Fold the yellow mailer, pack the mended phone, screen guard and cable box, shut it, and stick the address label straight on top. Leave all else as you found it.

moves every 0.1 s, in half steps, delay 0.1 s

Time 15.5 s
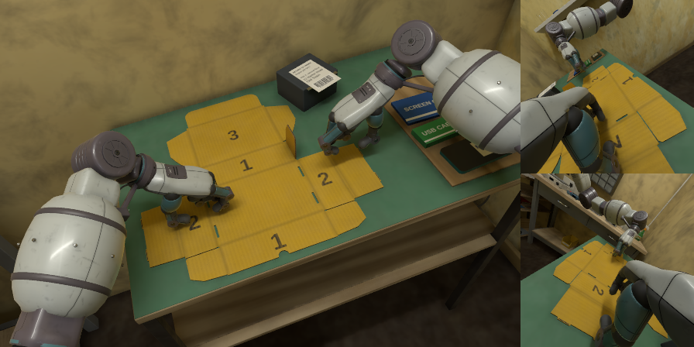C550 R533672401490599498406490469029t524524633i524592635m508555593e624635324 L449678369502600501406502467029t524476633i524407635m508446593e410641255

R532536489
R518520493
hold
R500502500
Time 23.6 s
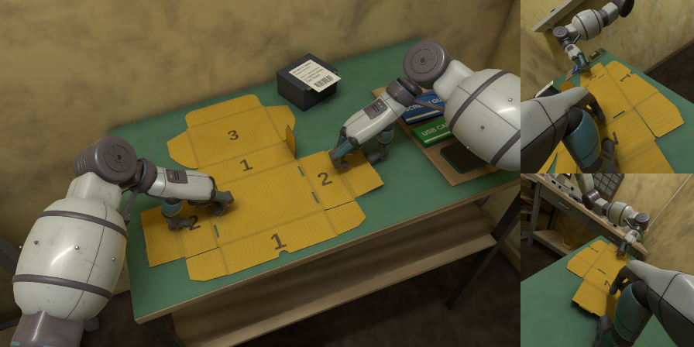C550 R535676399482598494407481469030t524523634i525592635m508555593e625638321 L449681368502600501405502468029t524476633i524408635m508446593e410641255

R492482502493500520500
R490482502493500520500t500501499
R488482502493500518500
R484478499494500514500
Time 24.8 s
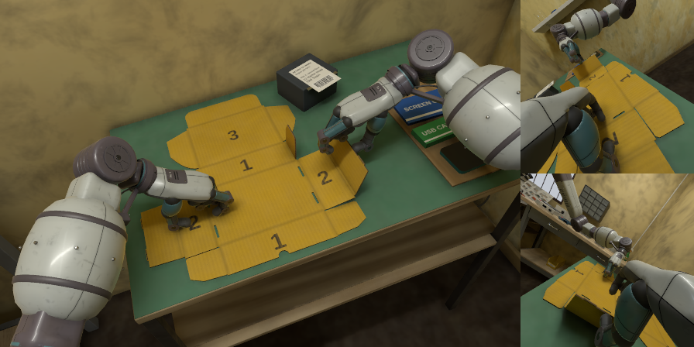C550 R524663395466593489411464470028t524525632i525592635m508555593e621640321 L449681368502600501405502468029t524476633i524408635m508446593e410641255

R466496495502500490500
R472502495t499499501
R482504499500500498500 Li500502502
R498508504500500500500
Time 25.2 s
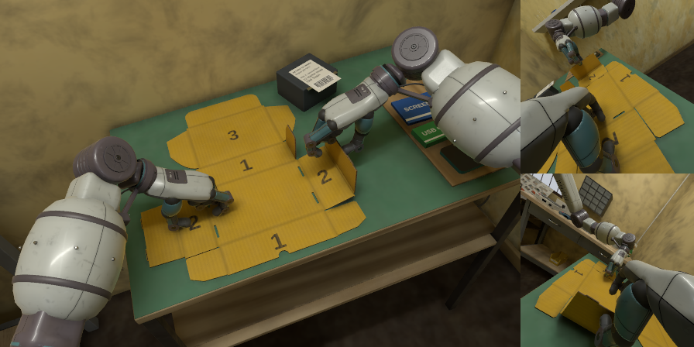C550 R519662393471595490410469470029t524524634i525592635m508555593e618639322 L449681368502600501405502468029t524476633i524408635m508446593e410641255

R531516517498500506500e520500493
R563528528496500512500e530502489
R573534530e530500491
R561536526500500498500
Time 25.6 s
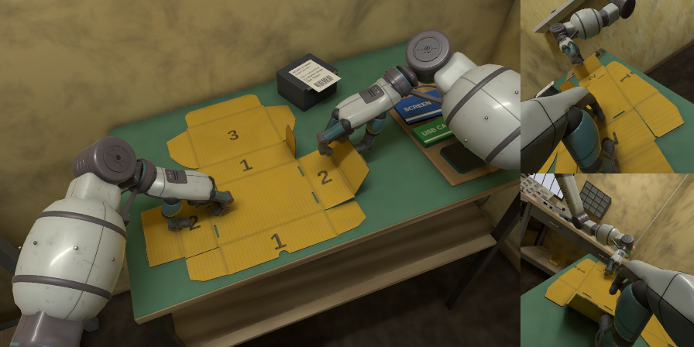C550 R530666397465593489412464470030t524524634i525593636m508555593e623639320 L449681368502600501405502468029t524476633i524408635m508446593e410641255

R545544522504500486500t500501499
R535550517505500480500 Li500502502
R520538511503500484500
R506516508 Lt502500502
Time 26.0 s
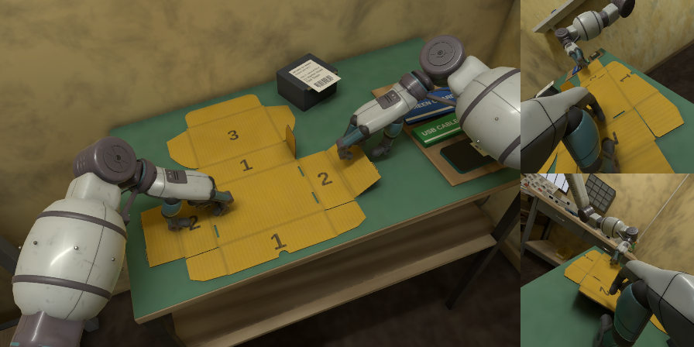C550 R538674399475596491409473469029t524525633i525593636m508555593e626638320 L449681368502600501405502468029t524476633i524408635m508446593e410641255

hold
hold
R503504478500500498500 L498520498
R510504448502500496500 L500498492
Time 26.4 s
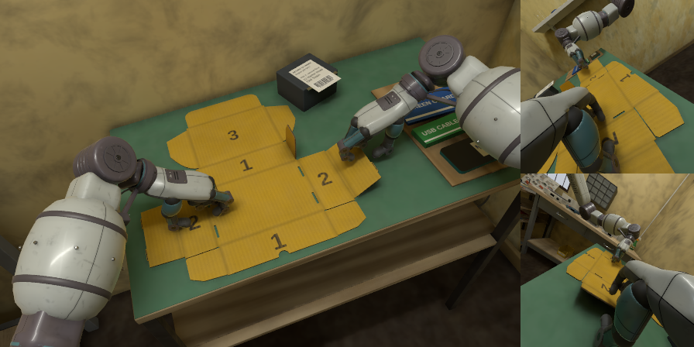C550 R538674398476597492408474469029t524525633i525593636m508555593e628638319 L449681368502600501405502468029t524476634i524408635m508446593e410641255

R521502421502500496500 L507480466
R523496403502500494500 L518468441i500501500
R507502396502500492500 L525472423t499500499i500499499
R485512405502500488500 L527486419t498500498i500498498
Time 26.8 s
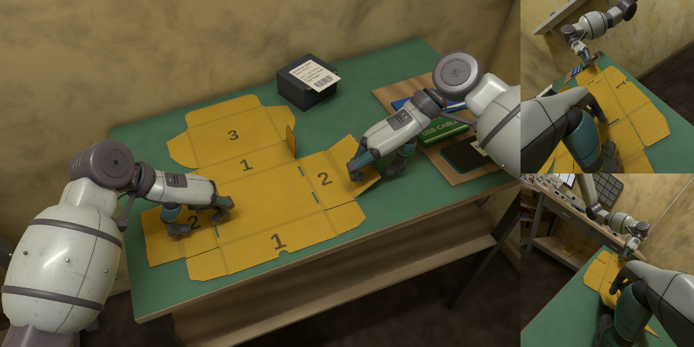C550 R542673380480598495407480469029t524525633i525593636m508555593e641643308 L452675358501600501405502468028t526476635i524410636m508446593e405641246

R458522437500500486500 L522500427
R441524468502500486500 L518506441
R441524482502498488500 L513514458
R454520488502498490500 L509520474
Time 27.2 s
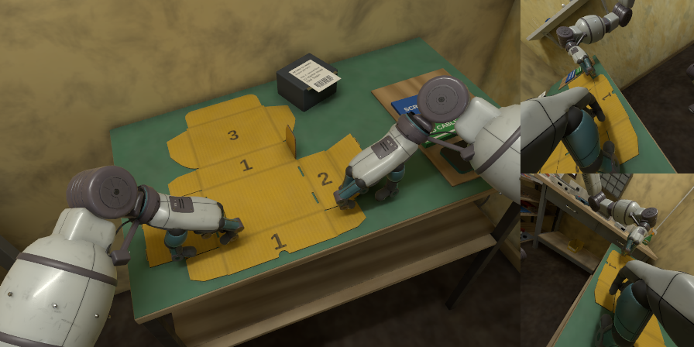C550 R532677371490599497406490469029t524525633i525593636m508555593e638646307 L456675345501600501405502468028t524476633i524408635m508446593e402641235

R474510493500500494500 L506516486
hold
hold
hold
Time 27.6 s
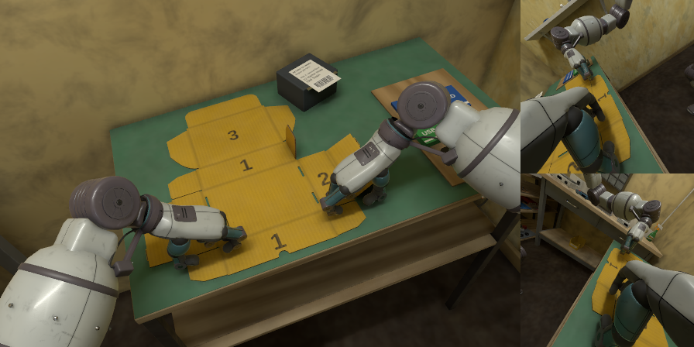C550 R529678370493600498405493469029t524525633i525593636m508555593e635646309 L457677344502600501405502468028t524476633i524408635m508446593e402642233

hold
hold
R502502496 L500504498
R504502494 L500506498
hold
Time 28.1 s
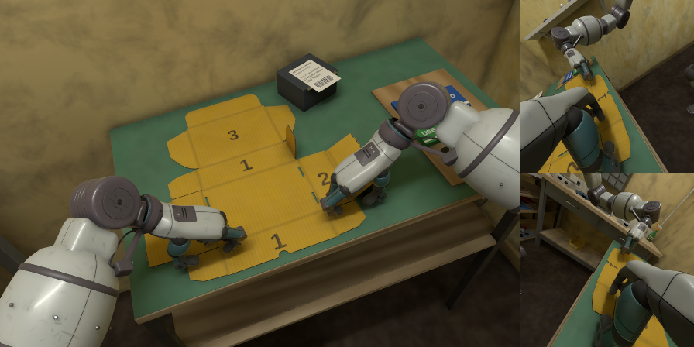C550 R529678370493600498405492469029t524525633i525593636m508555593e636646308 L456677344502600501405502468028t524476633i524408635m508446593e402642233

R500502498
hold
hold
R502512500 L500520502
R502520500 L500536502
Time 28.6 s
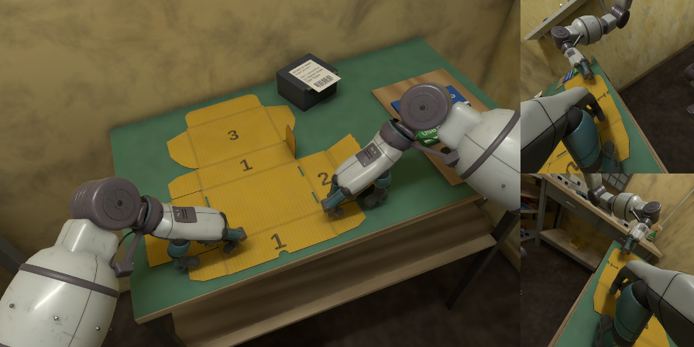C550 R529678369493600498405492469029t524525633i525593636m508555593e636646308 L456677344502600501405502468028t524476633i524408635m508446593e402642233

R502522500 L500538500
R498514502 L498524502
R486510498 L498524500
R474510493t501499501i500499500
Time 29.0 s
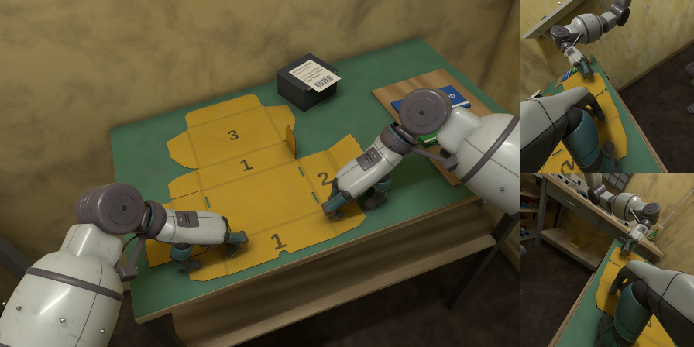C550 R529681369493600498405492469028t524525633i525592635m508555593e635647307 L457681344502600501405502468028t524475632i525408634m508446593e403643233

R476510495 Lt500501502i500500502
hold
Ri500501500
Li500500503
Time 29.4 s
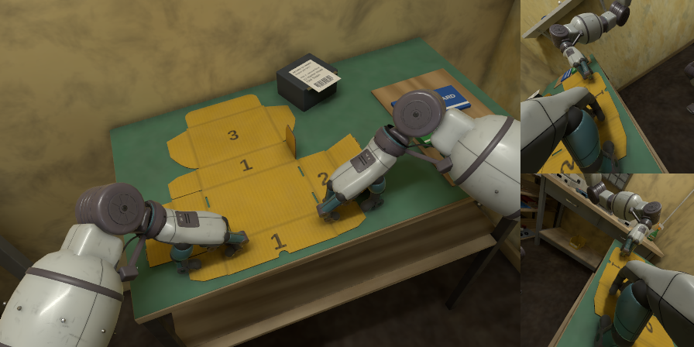C550 R527681368493600498405493469030t524523633i525591635m508555593e634647308 L457681344501600501405502468029t524476632i525408634m508446593e403643233

R494508500t500501501 Lt500501502
R494500500498500506500
R494490500498500508500 Lt500501502
R492480500496500512500 Li499500503
R488468500496500514500t500502499 Lt500501503
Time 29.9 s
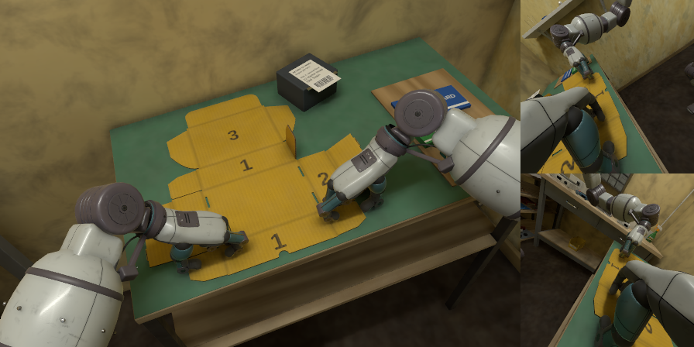C550 R527679368490599497406490469031t524522635i525592635m508555593e635648307 L457681344502600501405502468028t524476633i525408634m508446593e403643233

R482462497496500514500t500503498e500496502
R476460495496498512500t499504497 Li499499503
R466462491496498508500t499505497
R458468489t499505497
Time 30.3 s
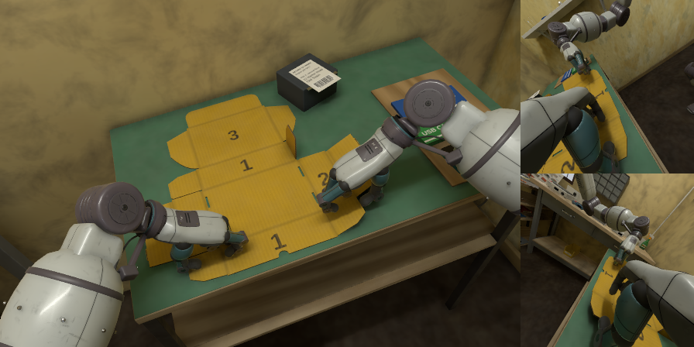C550 R525671367482598494407481469031t525522634i525592635m508555593e634646308 L457681344501600501405502468028t524476634i525409635m508446593e403643233

R449474484498500502500
R445484484t499503499 Li499498503
R443494484
R443502484 Li499498502
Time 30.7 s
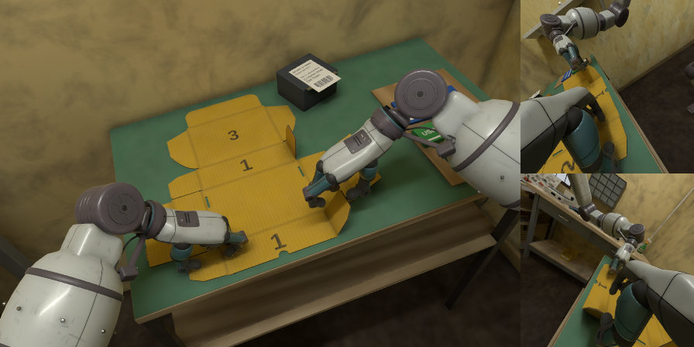C550 R516664364481598494407480469025t524528630i525592635m508555593e629646311 L457681344502600501405502468028t524476634i524409635m508446593e403643233

R446512486t500498503
R450520488t500496504 Li499497502
R458530491t500494504
R462534491t500496503
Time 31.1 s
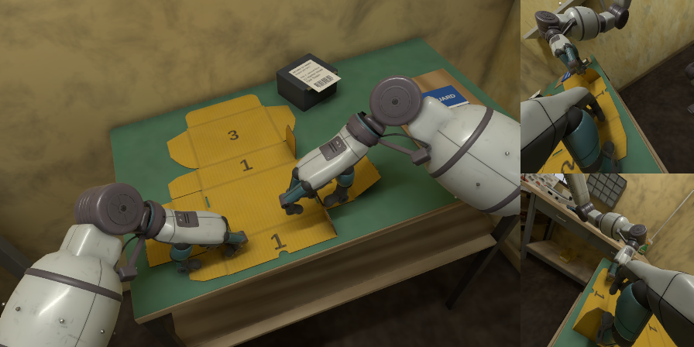C550 R506666361481598493407480469027t524526632i525592635m508555593e622649311 L457681344502600501405502468028t524475633i524408635m508446593e403643233

R470538493502500498500t500497502
R476540495502500496500 Lt501502501
R476538495502500494500
R478534495502500494500
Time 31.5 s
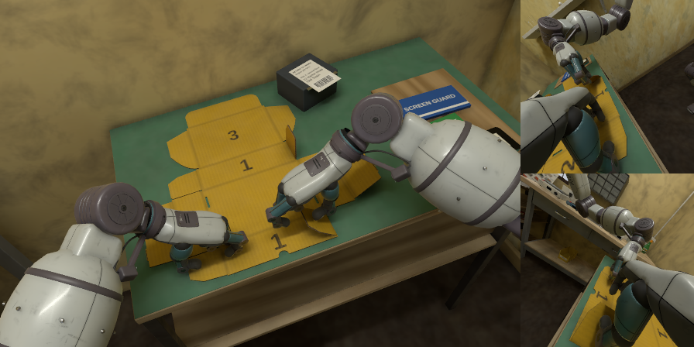C550 R500673359483598494407482469030t524523635i525592635m508555593e618651310 L457681344502600501405502468028t524475633i524408635m508446593e403643233

R482528497502500494500
R486524500t500501499
R490516502
hold
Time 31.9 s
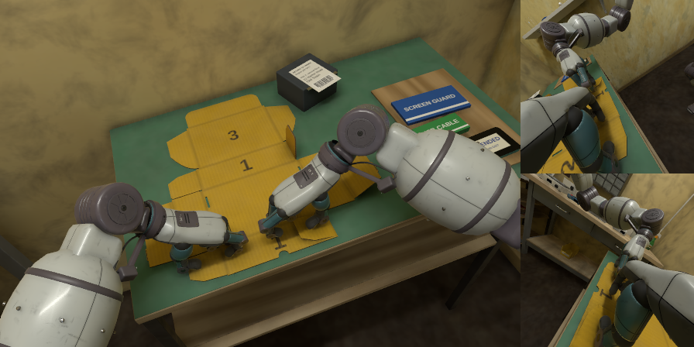C550 R497678358486599496406486469030t524523634i525592635m508555593e616651310 L457681344502600501405502468028t524476633i525408635m508446593e403643233

hold
hold
Rt501501500 Lt500502502i499496503
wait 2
R498504502 L498522502
R500486502496500506500 L494504500
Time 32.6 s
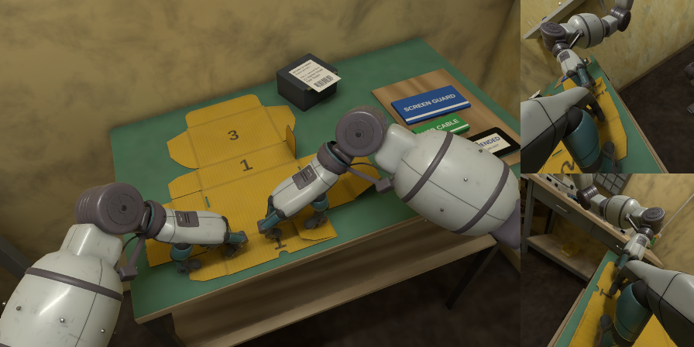C550 R497678358486599496406486468029t524525633i525592635m508555593e616651310 L457681344502600501405502468028t524476633i525408635m508446593e403643233

R508466504496500512500t500500501 L488484500500500500500
R524452511496500512500 L472472495502500496500
R540450513498500506500 L458472491504500492500t500499499i500501499
R555460516 L460494489502500492500i501503498
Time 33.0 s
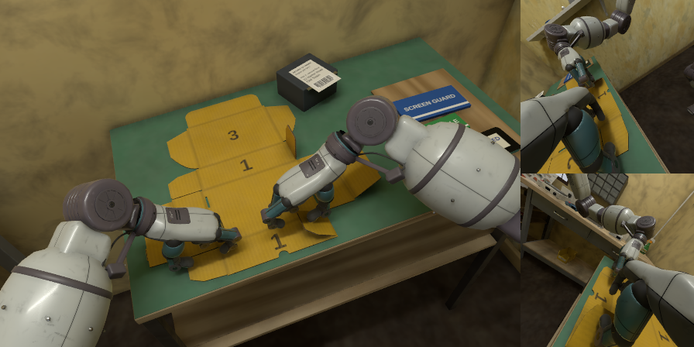C550 R501669360480598494407479469029t525525634i525592635m508555593e620650311 L452676343505600502405505468032t524477635i524405637m508446593e400641231

R563472518 L472512493500500494500i501503498
R563480522 L488516498
R555480522498502498500
R530484513500514496500
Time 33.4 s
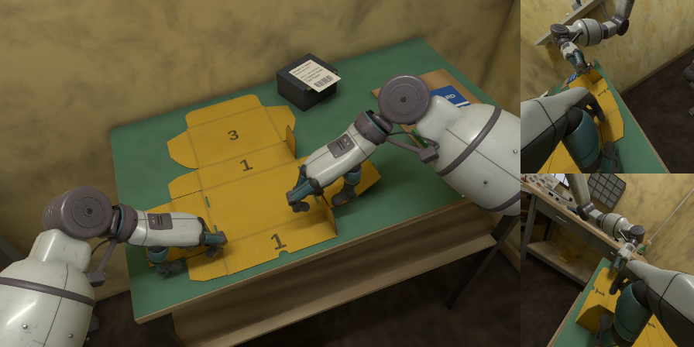C550 R514663364480598494407479470029t525525634i525592635m508555593e629647311 L448678342508600502405508468029t524476634i525408635m508446593e400640228

R500488500500528494500 L500502498
R482490495498540492500
R476488497498548492500
R476492495500554492500
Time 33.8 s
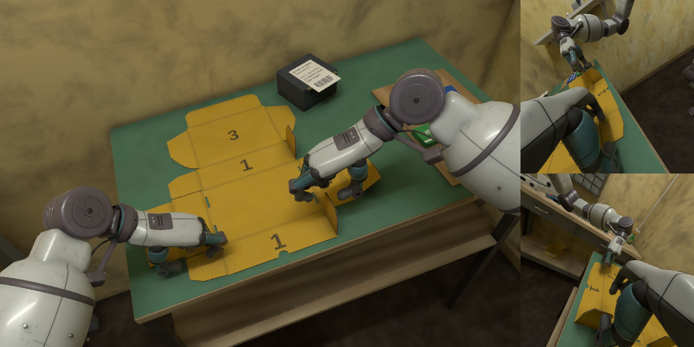C550 R512660365484599498401484495029t525525634i525592635m508555593e631647309 L448678342507600502405508468029t524476634i525408635m508446593e399640228

R478498495500556490500
R482502493500556490500
R484506493498556492500
R486514492498558494500
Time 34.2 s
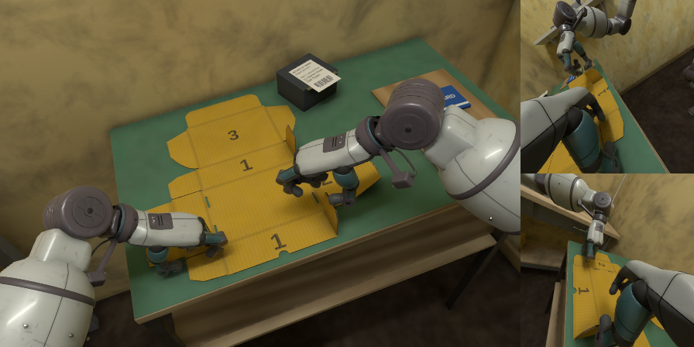C550 R509660364491600502407491535029t525525634i525592635m508555593e630651305 L448678342507600502405508468029t524476634i525408635m508446593e400640228

R488518492498558494500e465540467
R490526490498556494500e459544463
R494530492498554494500
R496534492498550494500
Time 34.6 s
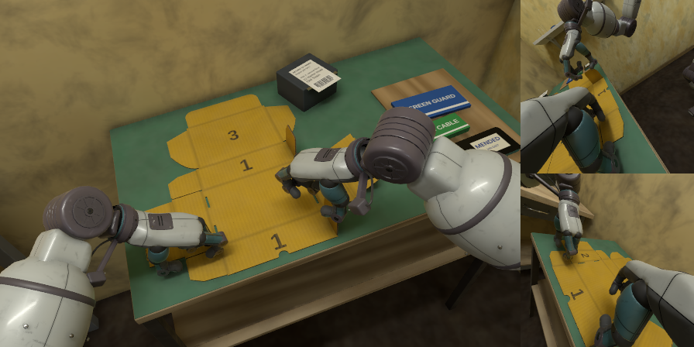C550 R507664363495600502428495569029t525525634i525592635m508555593e622659298 L448678342507600502405508468029t524476634i525408635m508446593e399641228

R496536492498546494500
R496546492498538494500
R496550494498528494500
R498550496500516496500
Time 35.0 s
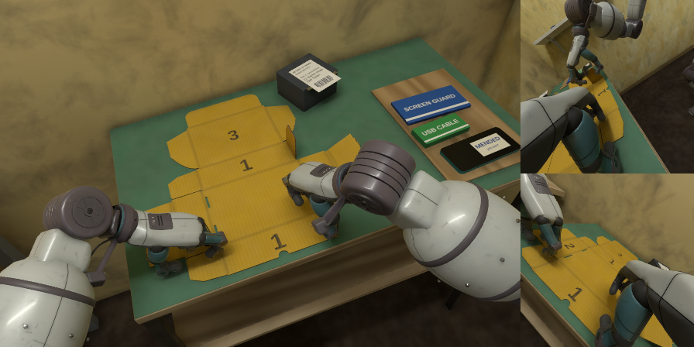C550 R507672361498600501450498587029t525525634i525592635m508555593e615665292 L448678342507600502405508468029t524476634i525408635m508446593e399641228

R500542498500506498500
R502528498
hold
hold
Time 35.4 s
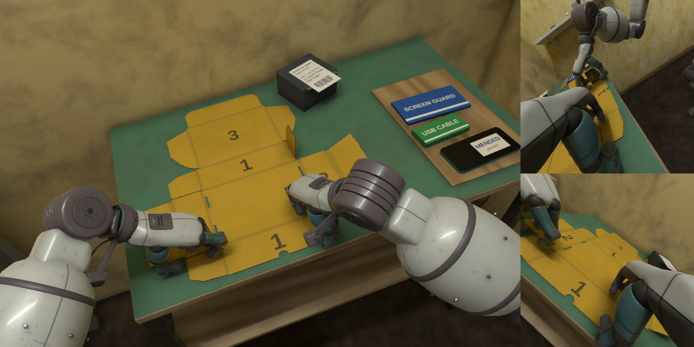C550 R507678361499600501452498588029t525525634i525592635m508555593e615667289 L448678342507600502405508468029t524476634i525408635m508446593e399641228

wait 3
R500500500 L500498502
hold
L500500500
R500500500
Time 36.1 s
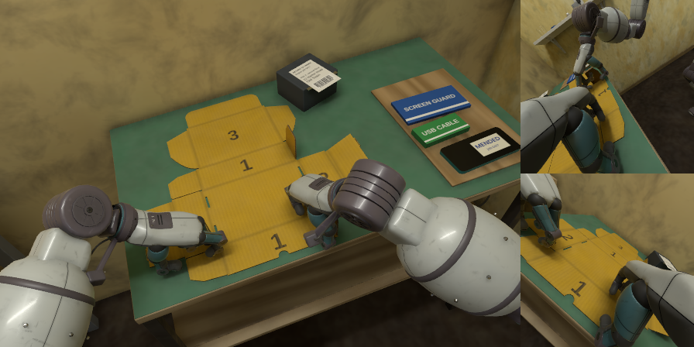C550 R507678361499600501452498588029t525525634i525592635m508555593e615667289 L448678342507600502405508468029t524476634i525408635m508446593e399640229

hold
R500502500 L500502500
R496514500 L502512500
R494524500 L502522498
R496526500 L502524498
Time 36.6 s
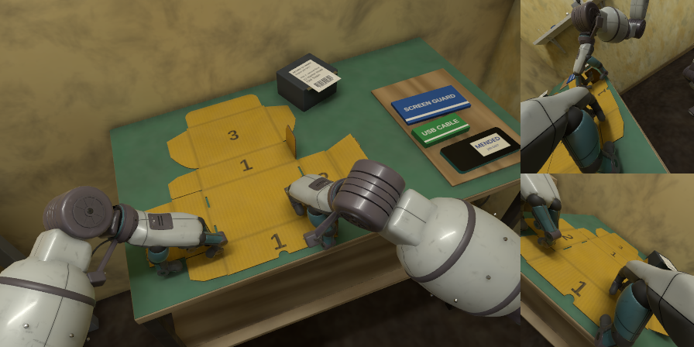C550 R506680361499600501452499588029t525525634i525592635m508555593e615667288 L448679342507600502405508468029t524476634i525408635m508446593e400641228

R498522502 L502516500
R500522500t500499500 L510510504
L520508509
R500522502 L516508509
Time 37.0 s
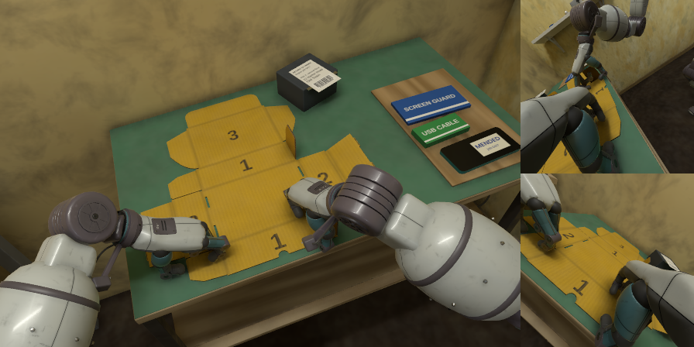C550 R506681361499600502452498588028t524525632i525593634m508555593e615667288 L450681342507600502405508468029t524476633i525408635m508446593e401642229

Ri500499502
Rt500499502 Lt500498500
hold
L506508504
Rt500499502i500500502 L506498504502502494500
Ri500500503 L506488504502502492500
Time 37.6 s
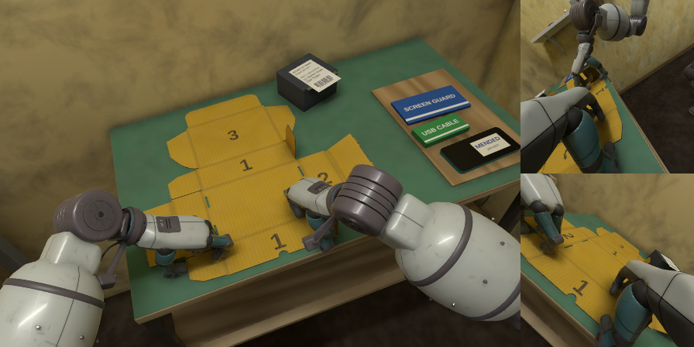C550 R506680361498600502452498588029t524524632i525592634m508555593e615668288 L450681342507600502405507468030t525477634i525408635m508446593e401642229

L508478504504500488500t500497499
R500522500t500499503 L510466506504500486500t500497498
Rt500499502 L516462507504500486500t499496497
L524460509504500486500t499495497
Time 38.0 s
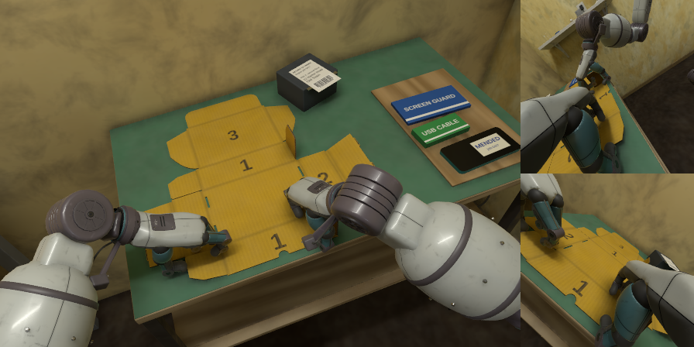C550 R506680361498600502453497588029t524524633i525591635m508555593e615668288 L451676343515599505406515469031t525478635i525408635m508446593e401642228

Ri499502502 L534464511t499495497
L542470515t499495497
L549476518
Rt501499502 L553484520
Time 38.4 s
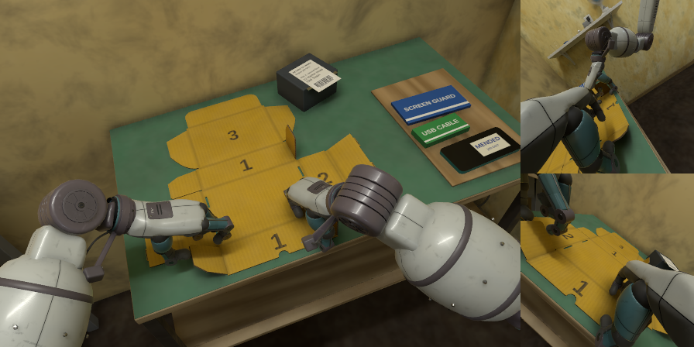C550 R506680361498600502453497588028t524524633i524591635m508555593e615668288 L456666344518598507407520469027t524474631i525408635m508446593e402642231

L553492520t499500501
L551498520
L549508520t500502503
L547518520t500504504
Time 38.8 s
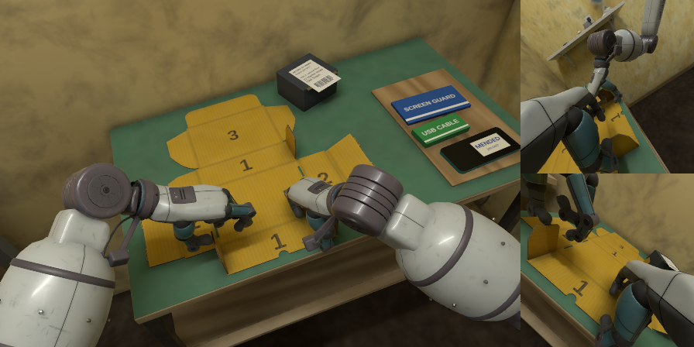C550 R506680361498600502452497588028t524525633i524592635m508555593e615668288 L467664348519598507407520469024t523471629i525408635m508446593e405645237

Rt501498502i500502502 L539528517
L534536515t500504504
L526538513500500502500t500503503
Ri499503502 L524540509498500504500
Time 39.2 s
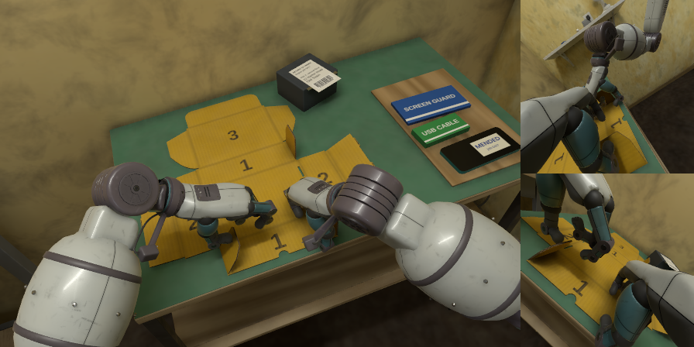C550 R506680361498600502452497588028t524525633i525592635m508555593e615668288 L475669351519598507407520469029t523476634i525408635m508446593e410648240

L522536509498500506500t501501500
L520534509498500506500
L516530509498500504500t501500499
L512524508498500504500
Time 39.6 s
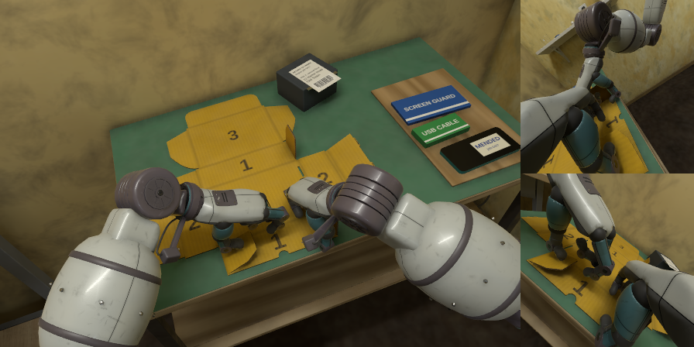C550 R506680361498600502452497588028t524525633i524592635m508555593e615668288 L480676352515599505406516469030t524477635i525408635m508446593e413650242

L506514506t501500499
L502508504
L500508502t500499500
Rt500497501i499504501 Lt500499500
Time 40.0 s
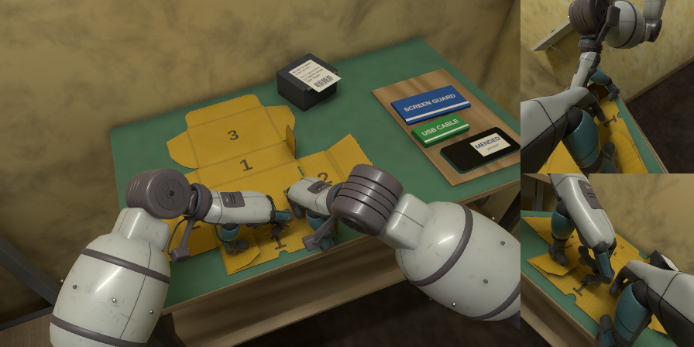C550 R506680361498600502452497588028t524525633i524592635m508555593e615668288 L480678352513599504406514469029t524476633i525408635m508446593e413650243

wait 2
Rt501497502
R500518500 L500502502500500498500
R500500502i499504503 L500484502502500492500
R498480510 L496464502504500486500
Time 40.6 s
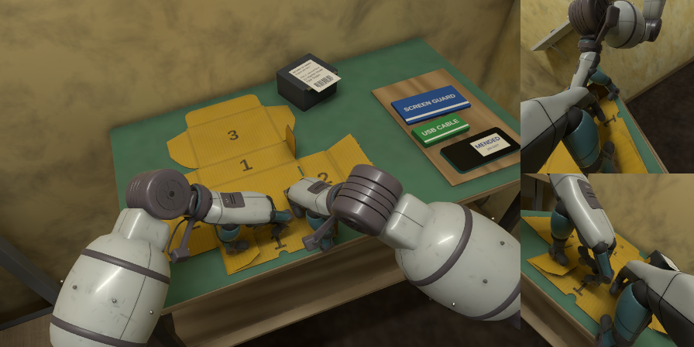C550 R506680361499600502452498588029t524524633i525592634m508555593e615668288 L481678352514599504406514469029t524476633i525408635m508446593e413650242

R489470536t500498502 L478450495
R478470559t499502499i500499499e468474547 L460452487502500496500
R474484573i500497498e466472551 L445462480
R473496577i501497498 L437474480
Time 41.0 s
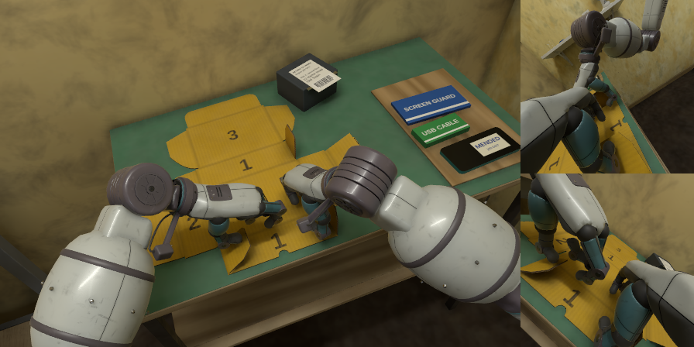C550 R503675370499600501452498588032t524523634i524595636m508555593e609663297 L476668351519598507407520469029t524476633i525408635m508446593e408647239

R476504569 L437478480
R480506557 L437476484
R489514540 L428486500498500502500
R493518524 L415496521496500506500
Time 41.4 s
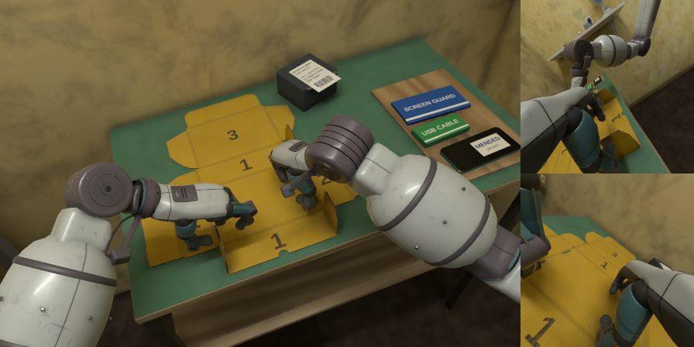C550 R498675383500600501452499588029t524524633i525592635m508555593e603660303 L462663347519598507407520469029t524476633i525408635m508446593e402642235

R498516512 L401504539496500508500
L391512542496500510500
L397530539498500510500
L411546531498500510500
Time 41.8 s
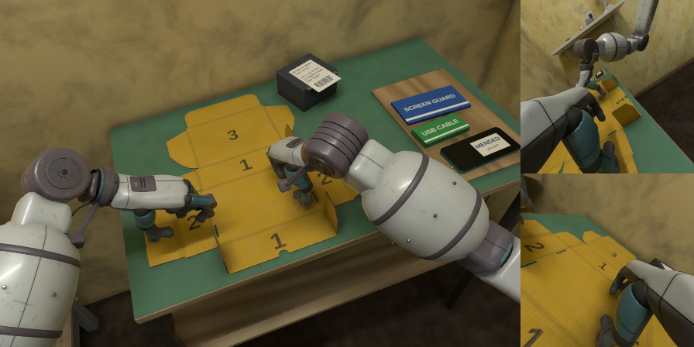C550 R498677386499600501452499588029t524524633i525592635m508555593e602660303 L440664355514599505406515469029t524476633i525408635m508446593e399636241

R500502498 L431556524498500508500
L445554520498500508500
L457548517498500508500
L468536513
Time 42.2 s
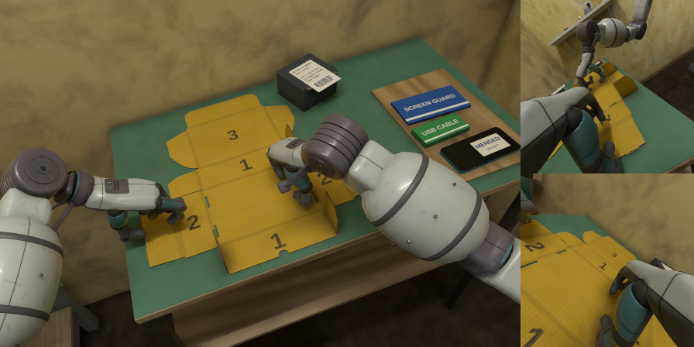C550 R498677385499600501452498588029t524524633i525592635m508555593e602660303 L426675359510600503406510469029t524476633i525408635m508446593e400635245

L484522505500500504500
L494508500
hold
hold
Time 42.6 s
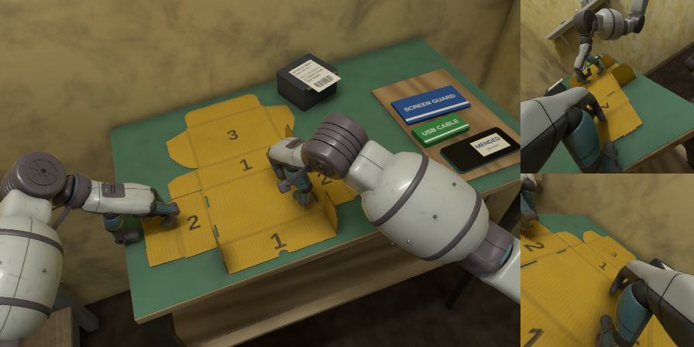C550 R498677385499600501452498588029t524524633i525592635m508555593e602660303 L423678360508600503405508469029t524476633i525408635m508446593e400635246

R500518500 L500512500
R500532500 L500522500500498500500
R500534500 L500524500
R502528500 L502516500
